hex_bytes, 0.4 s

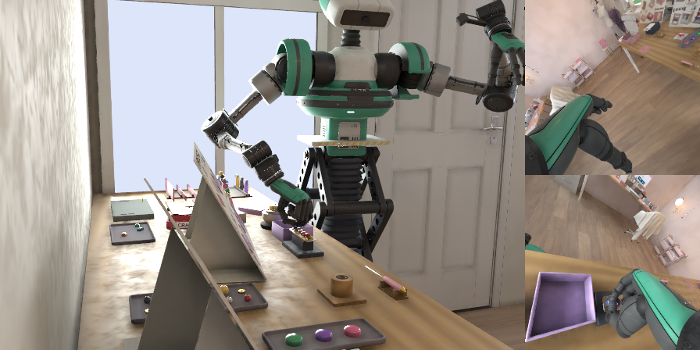R 91 341 1283, 0 100 0, 96 0 -29, 0, tips 18 40 106, 19 51 107, 7 45 65, -10 41 58, -22 41 53. L 649 -48 1352, 0 100 0, -21 0 98, 96, tips 15 12 123, 21 -106 124, 4 -106 125, -13 -107 122, -28 -104 102. Base. Camera 391, 0 15 99, 100 -1 0

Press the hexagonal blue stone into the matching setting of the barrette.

7FB8087FF800800800FFF800800800800800800800800800800800800800800800800800800800800800000800800800800800800800800800800800800800800800800800800
